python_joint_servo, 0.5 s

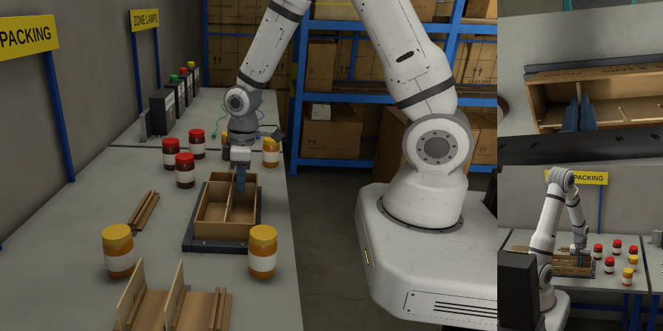R joints 16 27 128 0 25 -23, 452 -111 52, 1 0 -100, -12 99 0, 2. Torso joints 503. Base. Camera 313 702 479, 13 -90 -41, -99 -16 2
arm.servo_j([0.278, 0.464, 2.234, 0.003, 0.436, -0.398])
arm.gripper.move(0.002)
torso.move(0.503)
base.move(0.000, 0.000, 0.000)

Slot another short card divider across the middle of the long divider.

arm.servo_j([0.278, 0.467, 2.234, 0.004, 0.434, -0.399])
arm.gripper.move(0.015)
